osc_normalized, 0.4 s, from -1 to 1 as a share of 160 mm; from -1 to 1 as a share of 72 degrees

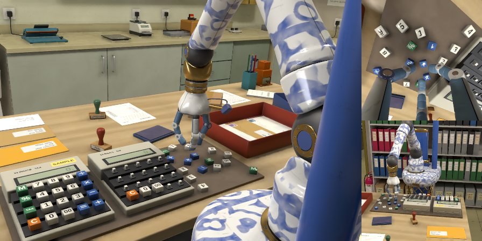R 520 -54 76, -1 1 -100, -11 99 1, 32, tips 0 -24 147, 20 12 146, -21 12 147. Base. Camera -241 437 487, 80 -48 -36, -49 -87 6

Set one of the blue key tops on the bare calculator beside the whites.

[0.110, -0.153, -0.159, -0.001, -0.002, 0.006, 0.56, 0.000, 0.000, 0.000, 0.000, 0.000, 0.000, 0.000, 0.000, 0.000, 0.000, 0.000, 0.000]
